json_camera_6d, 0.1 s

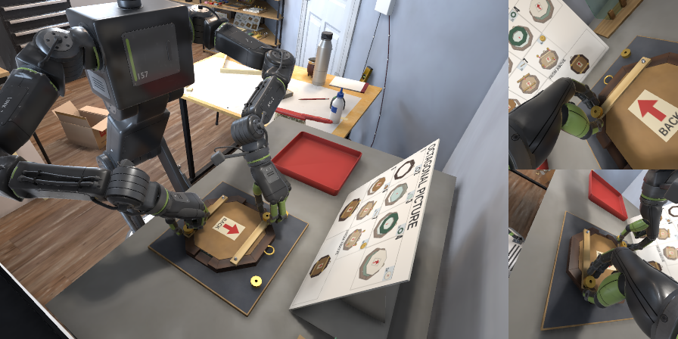R -163 140 725, -5 77 64, 82 -33 47, 28, tips 15 26 124, 24 68 125, 6 68 126, -10 41 62, -21 40 56. L 32 115 766, -3 77 64, -63 -51 58, 26, tips 15 -26 124, 23 -67 125, 6 -68 125, -10 -41 59, -22 -40 53. Base. Camera 632, 4 -77 -64
{"right": {"position": [-0.163, 0.140, 0.725], "rotation": [-0.572, -0.544, 0.614, 0.819, -0.335, 0.466], "gripper": 0.028, "thumb": [0.015, 0.026, 0.124], "index": [0.024, 0.068, 0.125], "middle": [0.006, 0.068, 0.126], "ring": [-0.010, 0.041, 0.062], "little": [-0.021, 0.040, 0.056]}, "left": {"position": [0.032, 0.115, 0.766], "rotation": [-0.776, 0.384, -0.501, -0.630, -0.514, 0.582], "gripper": 0.026, "thumb": [0.015, -0.026, 0.124], "index": [0.023, -0.067, 0.125], "middle": [0.006, -0.068, 0.125], "ring": [-0.010, -0.041, 0.059], "little": [-0.022, -0.040, 0.053]}, "base": [0.000, 0.000, 0.000]}

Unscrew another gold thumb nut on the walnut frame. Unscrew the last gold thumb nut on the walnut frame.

{"right": {"position": [-0.163, 0.140, 0.726], "rotation": [-0.223, -0.631, 0.743, 0.974, -0.114, 0.196], "gripper": 0.028, "thumb": [0.015, 0.025, 0.124], "index": [0.024, 0.068, 0.125], "middle": [0.006, 0.068, 0.126], "ring": [-0.010, 0.041, 0.064], "little": [-0.021, 0.040, 0.058]}, "left": {"position": [0.033, 0.115, 0.766], "rotation": [-0.950, 0.169, -0.263, -0.310, -0.620, 0.721], "gripper": 0.027, "thumb": [0.015, -0.025, 0.124], "index": [0.023, -0.067, 0.125], "middle": [0.006, -0.068, 0.125], "ring": [-0.010, -0.041, 0.064], "little": [-0.021, -0.039, 0.056]}, "base": [0.000, 0.000, 0.000]}
